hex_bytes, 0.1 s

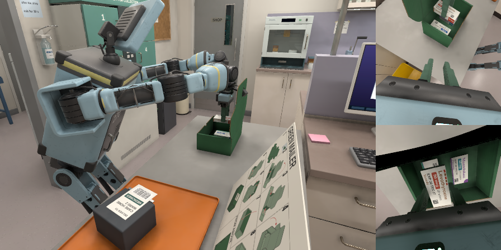R 175 389 992, 0 100 0, -40 0 -92, 49. L 191 326 1239, -3 77 -63, -100 1 6, 26. Base. Camera 506, 0 40 92, 100 1 0

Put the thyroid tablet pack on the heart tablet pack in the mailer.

8047E58EF7F8812800A32800800800800800800C2A800800800
